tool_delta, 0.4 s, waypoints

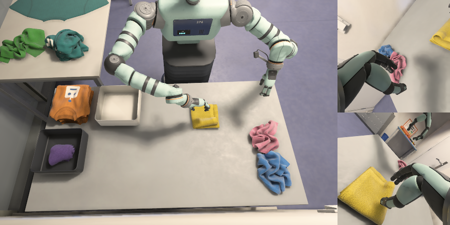R 126 931 455, 18 98 -1, 98 -18 1, 46, tips 12 10 104, 18 69 105, 3 69 106. L 409 836 509, 0 100 9, 7 -9 99, 39, tips 13 -14 104, 18 -65 105, 3 -65 105. Base. Camera 1797, -3 91 42, 100 3 0

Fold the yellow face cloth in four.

R499455510485500500502t500499500i500501500m500501500 L501500500500500500499t500500500i500499500m500500500 B500500500
